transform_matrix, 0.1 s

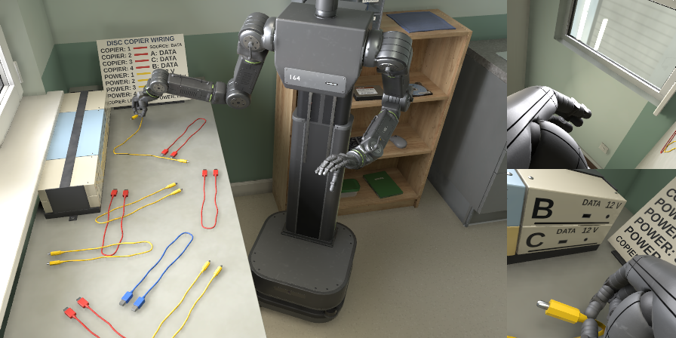R 102 -689 854, 23 -11 -97, -41 -91 1, 0, tips 13 31 91, 16 42 91, 6 38 53, -8 36 47, -18 35 43. L 336 105 936, 82 -28 -49, -37 40 -84, 81, tips 13 10 103, 18 -89 104, 3 -90 105, -11 -90 102, -24 -88 86. Base. Camera 1383 248 1783, -74 -26 -62, -34 94 1
right matrix: 0.881 -0.413 0.231 0.102 -0.398 -0.911 -0.112 -0.689 0.257 0.007 -0.966 0.854; gripper: 0.000; thumb: 0.013 0.031 0.091; index: 0.016 0.042 0.091; middle: 0.006 0.038 0.053; ring: -0.008 0.036 0.047; little: -0.018 0.035 0.043
left matrix: -0.430 -0.367 0.825 0.336 -0.873 0.403 -0.276 0.105 -0.231 -0.839 -0.494 0.936; gripper: 0.081; thumb: 0.013 0.010 0.103; index: 0.018 -0.089 0.104; middle: 0.003 -0.090 0.105; ring: -0.011 -0.090 0.102; little: -0.024 -0.088 0.086
base: 0.000 0.000 0.000

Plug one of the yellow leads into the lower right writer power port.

right matrix: 0.790 -0.579 0.201 0.088 -0.558 -0.815 -0.156 -0.713 0.254 0.011 -0.967 0.852; thumb: 0.017 0.048 0.079; index: 0.020 0.027 0.079; middle: 0.006 0.037 0.053; little: -0.018 0.034 0.043
left matrix: -0.430 -0.368 0.824 0.337 -0.873 0.403 -0.275 0.104 -0.231 -0.838 -0.495 0.936
base: 0.000 0.000 0.001
